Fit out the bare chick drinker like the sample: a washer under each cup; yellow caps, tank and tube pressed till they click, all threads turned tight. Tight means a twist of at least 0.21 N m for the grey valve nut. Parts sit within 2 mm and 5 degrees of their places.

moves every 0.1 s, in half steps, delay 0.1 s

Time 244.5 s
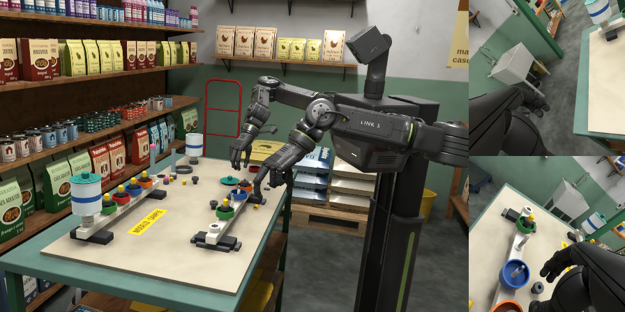C516 R511607595499600497436497423032t512517604i519561605m506562605r491534555l482533550e542548687 L525583472500600500591500541069t513502605i520420605m505420605r492467555l482467550e624549468

B471514498
B482509499
hold
hold
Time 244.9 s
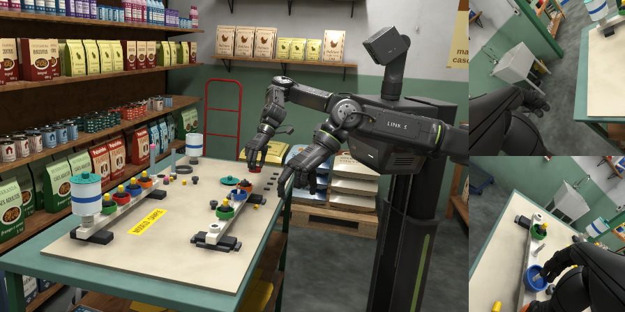C516 R525605592498600497436496423032t512517604i519561605m506562605r491534555l482533550e551548685 L539581469499600501591501541069t513502605i520420605m505420605r492467555l482467550e632549466

hold
hold
hold
hold
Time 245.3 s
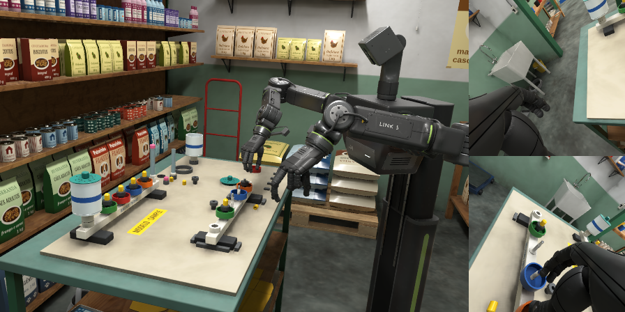C516 R521607593499600497436497423032t512517604i519561605m506562605r491534555l482533550e550548685 L534582470500600500591500541069t513502605i520420605m505420605r492467555l482467550e632549467

hold
hold
hold
hold
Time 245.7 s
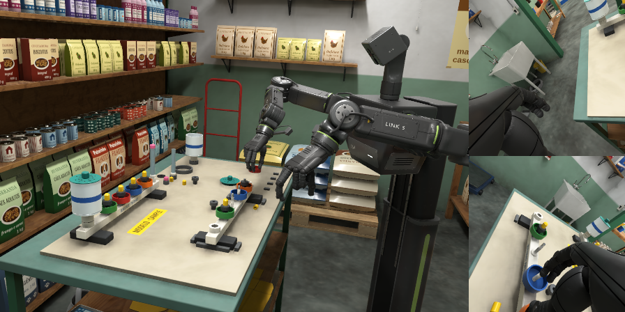C516 R522607593499600497436497423032t512517604i519561605m506562605r491534555l482533550e550548685 L536582469500600500591500541069t513502605i520420605m505420605r492467555l482467550e631549467

hold
hold
hold
Rt500499500i500503501m500498499
